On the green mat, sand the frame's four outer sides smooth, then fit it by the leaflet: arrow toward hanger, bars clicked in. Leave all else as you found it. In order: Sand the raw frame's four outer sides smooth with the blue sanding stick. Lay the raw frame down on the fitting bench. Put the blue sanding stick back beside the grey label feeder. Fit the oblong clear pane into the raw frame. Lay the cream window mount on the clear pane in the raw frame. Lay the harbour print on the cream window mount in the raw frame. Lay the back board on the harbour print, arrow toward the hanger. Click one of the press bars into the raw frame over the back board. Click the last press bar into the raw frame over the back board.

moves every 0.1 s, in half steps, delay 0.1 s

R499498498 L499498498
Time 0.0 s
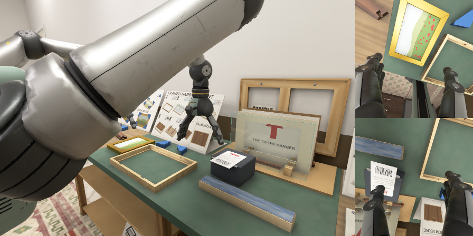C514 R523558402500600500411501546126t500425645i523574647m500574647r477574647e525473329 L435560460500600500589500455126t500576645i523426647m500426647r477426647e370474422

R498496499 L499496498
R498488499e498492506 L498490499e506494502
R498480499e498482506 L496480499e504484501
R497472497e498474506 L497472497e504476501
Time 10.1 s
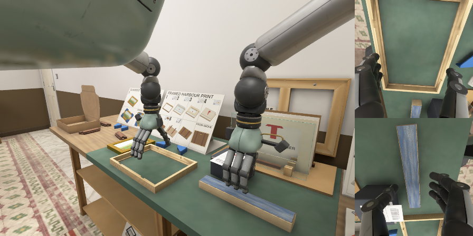C514 R548572359500600500431500427067t500457645i523541646m500541646r477541646e596457323 L477574418498600499569502572126t500581642i523421644m500421644r477421644e423462388

R498540508 L487540509
R498542506 L489542509
R497542503 L495542503
R498540499501500498500 L498538499
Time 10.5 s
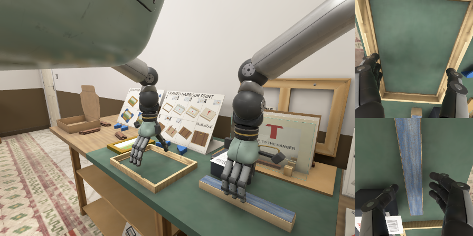C514 R548581361500600500431500427067t500457645i523541646m500541646r477541646e594462326 L475584420499600498569502572126t500581642i523421644m500421644r477421644e424468388

R499532498 L497532497
R499524498t500502500i500498500m500498500r500498500 L497524497500500500500t500501499i500498499m500498499r500498499
R498512499500500500500t500503499 L499514498t500504497i500496497m500495497r500495497
Rt500510499i500495500m500495500r500495500 Lt500501499i500498499m500498499r500498499
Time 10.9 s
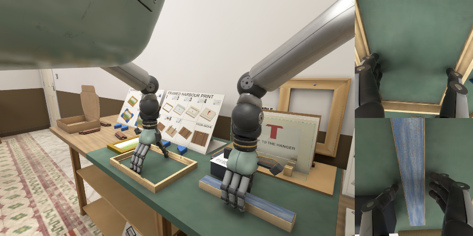C514 R549588361501600500431500427066t500457645i523541646m500541646r477541646e592467327 L475590420499600498569502572126t500581641i523420643m500420643r477420643e426473386

R499498498t500502500i500497500m500497500r500497500 L496502499t500504498i500496498m500496498r500496498
Rt500504500 L497502497i500498499m500498499r500498499
Rt500514498i500492499m500492499r500492499 L497502497t500505496i500495496m500495496r500495496
Rt500503500i500497500m500497500r500497500 Lt500501500i500500499m500500499r500500499
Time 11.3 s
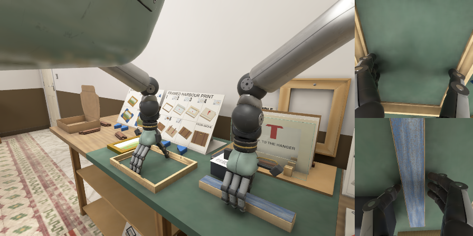C514 R549588361501600499432500427057t500463645i523537646m500537646r477537646e592467327 L475591420499600498569502572126t500585639i523417641m500416641r477416641e427474386

Ri500500501m500500501r500500501 L499502498t500503498i500497498m500497498r500497498
Rt500505499i500497500m500497500r500497500 Lt500504498i500497498m500497498r500497498
Rt500518496i500490499m500490499r500490499 Lt500507494i500493495m500493495r500493495
Rt500500501i500499500m500499500r500499500 L496498499t500511490i500491494m500491494r500491494
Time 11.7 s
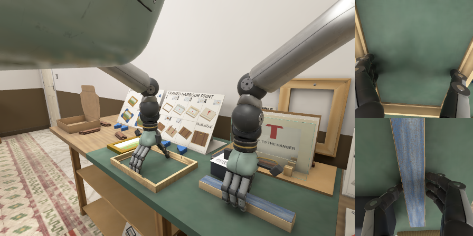C514 R549588361501600499432500427046t500469644i523533646m500533646r477533646e592467327 L475592420499600498569502572126t500588637i523413639m500413638r477413638e427475385

Rt500500501i500499500m500499500r500499500 Lt500513489i500488493m500489493r500489493
Rt500513497i500492499m500492499r500492499 Lt500516486i500487492m500487492r500487492
Rt500526490i500485497m500485497r500485497 Lt500519484i500485489m500485490r500485490
Rt500532486i500482495m500482495r500482495 Lt500522481i500484487m500483487r500483487
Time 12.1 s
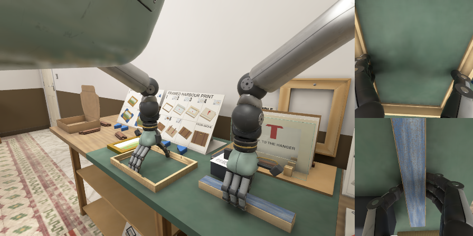C514 R549588361501600499432500427040t500472644i523530646m500530646r477530646e592467327 L475592420499600499569501572126t500588635i523408636m500408636r477408636e427474386

Lt500526478i500483485m500483485r500483485
Rt500532486i500481495m500481495r500481495 Lt500529475i500482485m500482484r500482484
Lt500532472i500482484m500481483r500481483
Lt500534468i500481482m500480481r500480481
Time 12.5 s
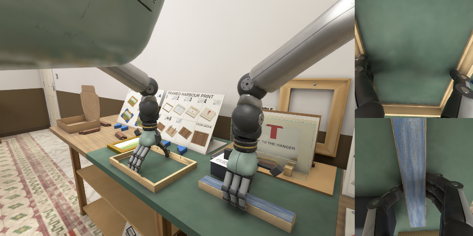C514 R549588361501600499432500427039t500473644i523529646m500529646r477529646e592467327 L475592420500600499569501572126t500586636i523405635m500405635r477405635e426474386

Lt500536464i500480480m500479479r500479479
Lt500539460i500479478m500479478r500479478
Lt500541457m500479477r500479477
Lt500541460i500480478m500479477r500479477
